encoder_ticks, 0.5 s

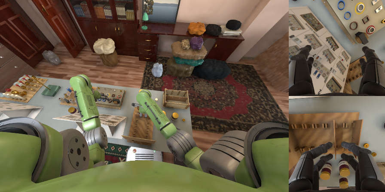R joints -33 -28 79 41 36 -113 77, 400 8 126, 0 -1 -100, 99 -12 0, 21, tips 18 -18 146, 18 19 146, -18 19 146, -18 -19 146. L joints 24 -25 75 61 123 143 -128, 428 352 219, 0 0 -100, 67 -74 0, 126, tips 18 74 147, 18 -74 147, -18 -74 147, -18 74 147. Torso joints 840. Base. Camera 101 3 876, 52 1 -85, 2 -100 0
1672,1726,2946,2519,2463,767,2924,21,18,-18,146,18,19,146,-18,19,146,-18,-19,146,2319,1762,2901,2740,3453,3678,593,126,18,74,147,18,-74,147,-18,-74,147,-18,74,147,840,0,0,2048

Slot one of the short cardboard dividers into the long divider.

1657,1744,2909,2508,2447,811,2918,22,18,-19,146,18,20,146,-18,19,146,-18,-19,146,2320,1762,2901,2741,3453,3678,593,126,18,74,147,18,-74,147,-18,-74,147,-18,74,147,840,0,0,2048
